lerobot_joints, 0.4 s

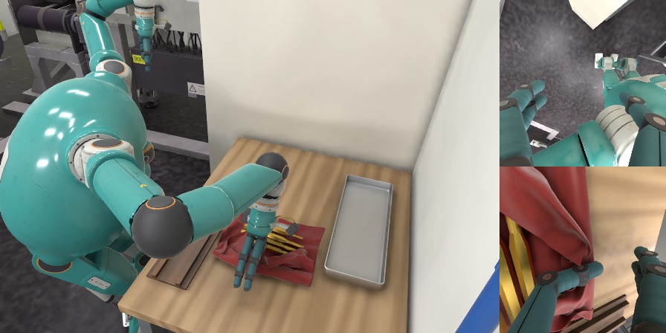R joints 110 101 -88 121 -85 101 -11, 366 -431 888, -24 -33 -91, -53 -74 41, 46, tips 0 16 127, 12 80 144, -12 79 144. L joints 103 128 -28 134 -30 112 -39, 197 328 1101, -10 -1 -99, -1 -100 1, 106, tips 0 62 145, 12 -61 146, -12 -61 146. Torso joints 385. Base. Camera 209 -950 1583, 21 77 -60, 97 -26 1
{"right_j1.pos": 110.1, "right_j2.pos": 101.4, "right_j3.pos": -87.8, "right_j4.pos": 121.1, "right_j5.pos": -85.2, "right_j6.pos": 100.5, "right_j7.pos": -11.1, "right_grip.pos": 37, "right_thumb_x.pos": 0.0, "right_thumb_y.pos": 16.3, "right_thumb_z.pos": 126.5, "right_index_x.pos": 11.5, "right_index_y.pos": 79.5, "right_index_z.pos": 144.2, "right_middle_x.pos": -11.5, "right_middle_y.pos": 79.4, "right_middle_z.pos": 144.3, "left_j1.pos": 103.0, "left_j2.pos": 128.4, "left_j3.pos": -27.6, "left_j4.pos": 133.6, "left_j5.pos": -30.1, "left_j6.pos": 112.4, "left_j7.pos": -39.0, "left_grip.pos": 84, "left_thumb_x.pos": 0.0, "left_thumb_y.pos": 62.2, "left_thumb_z.pos": 145.3, "left_index_x.pos": 11.5, "left_index_y.pos": -61.5, "left_index_z.pos": 146.1, "left_middle_x.pos": -11.5, "left_middle_y.pos": -61.3, "left_middle_z.pos": 146.3, "t1.pos": 385.2, "forward.pos": 0.0, "left.pos": 0.0, "turn_left.pos": 0.0}

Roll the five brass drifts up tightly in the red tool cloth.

{"right_j1.pos": 108.9, "right_j2.pos": 105.1, "right_j3.pos": -88.0, "right_j4.pos": 122.3, "right_j5.pos": -86.3, "right_j6.pos": 99.7, "right_j7.pos": -13.8, "right_grip.pos": 38, "right_thumb_x.pos": 0.0, "right_thumb_y.pos": 14.4, "right_thumb_z.pos": 128.5, "right_index_x.pos": 11.5, "right_index_y.pos": 79.1, "right_index_z.pos": 144.1, "right_middle_x.pos": -11.5, "right_middle_y.pos": 78.7, "right_middle_z.pos": 144.2, "left_j1.pos": 102.9, "left_j2.pos": 128.3, "left_j3.pos": -27.5, "left_j4.pos": 133.5, "left_j5.pos": -30.1, "left_j6.pos": 112.4, "left_j7.pos": -39.0, "left_grip.pos": 85, "left_thumb_x.pos": 0.0, "left_thumb_y.pos": 62.9, "left_thumb_z.pos": 145.1, "left_index_x.pos": 11.5, "left_index_y.pos": -60.9, "left_index_z.pos": 146.5, "left_middle_x.pos": -11.5, "left_middle_y.pos": -61.3, "left_middle_z.pos": 146.2, "t1.pos": 385.0, "forward.pos": 0.0, "left.pos": 0.0, "turn_left.pos": 0.0}
